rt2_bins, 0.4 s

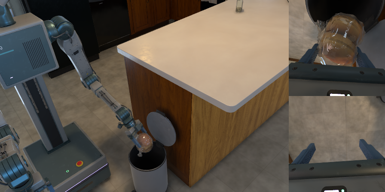R 725 -240 809, 0 0 -100, 0 100 0, 110. L 502 381 489, 54 20 -82, -38 93 -2, 86. Camera 1357 -173 1590, -65 46 -60, 63 77 -9

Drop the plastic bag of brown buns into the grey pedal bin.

0 128 128 128 128 128 128 0 135 135 66 131 129 125 59
